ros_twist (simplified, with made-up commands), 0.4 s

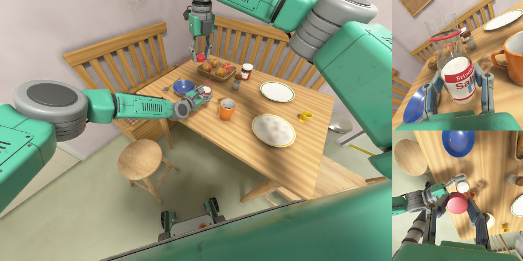R 643 -169 271, 0 0 -100, 17 -98 0, 39. L 642 -199 99, 64 -75 -18, -76 -57 -32, 56. Base. Head -14 53. Camera 118 -20 517, 58 -14 -80, -24 -97 0

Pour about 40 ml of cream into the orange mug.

right_twist: {linear: {x: 0.000, y: 0.000, z: 0.000}, angular: {x: 0.00, y: 0.00, z: 0.00}}
right_gripper: {position: 0.030}
left_twist: {linear: {x: -0.021, y: -0.040, z: 0.011}, angular: {x: 0.41, y: -0.51, z: -0.11}}
left_gripper: {position: 0.048}
cmd_vel: {linear: {x: 0.000, y: 0.000}, angular: {z: 0.000}}
head: {pan: 0.00, tilt: 0.00}
